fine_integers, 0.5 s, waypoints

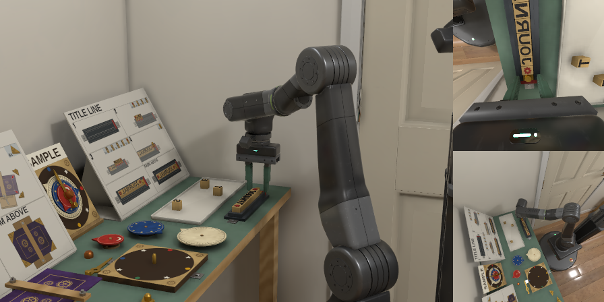R 366 -365 34, 0 0 -100, 100 -9 0, 36. Base. Camera -9 1354 584, 25 -94 -25, -97 -26 0
36614,-36483,3358,23233,21122,-19,3619,0,0,0

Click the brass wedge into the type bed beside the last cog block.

36459,-36254,5899,22988,20897,-441,3618,-2,4,0
